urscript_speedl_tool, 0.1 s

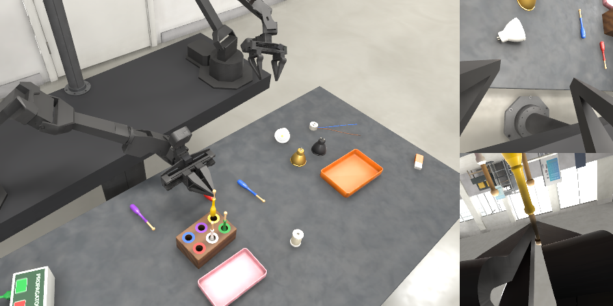R -5 708 559, 65 -2 -76, 76 0 65, 4. L 161 687 1019, 8 72 -69, -83 -34 -45, 66. Camera 855, 4 72 70, 100 -6 0

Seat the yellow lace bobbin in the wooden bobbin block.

speedl(in_tool([0.007, 0.002, 0.000, 0.00, 0.00, 0.00]), a=5) # right
rq_move(255) # right
speedl(in_tool([0.000, 0.000, 0.000, 0.00, 0.00, 0.00]), a=5) # left
rq_move(0) # left
